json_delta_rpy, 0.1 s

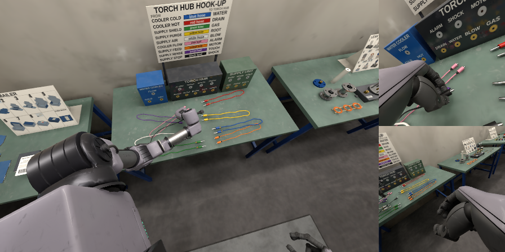R 422 -243 278, -29 63 -72, 95 27 -14, 22, tips 15 29 124, 22 66 125, 5 66 125, -11 40 66, -27 38 60. L 429 484 70, 8 2 -100, 3 -100 -2, 8, tips 14 -34 124, 21 -57 125, 5 -58 125, -12 -43 56, -28 -40 51. Base. Head 58 62. Camera 194 54 876, 25 40 -88, 85 -53 0

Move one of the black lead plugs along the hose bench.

{"left": {"position": {"x": -14.7, "y": 11.6, "z": 6.7}, "rotation": {"roll": 0.0, "pitch": 0.2, "yaw": 4.3}, "grip": 0.00, "thumb": {"thumb_x": -0.9, "thumb_y": 1.5, "thumb_z": 1.1}, "middle": {"middle_x": 0.0, "middle_y": -0.9, "middle_z": 0.8}}}
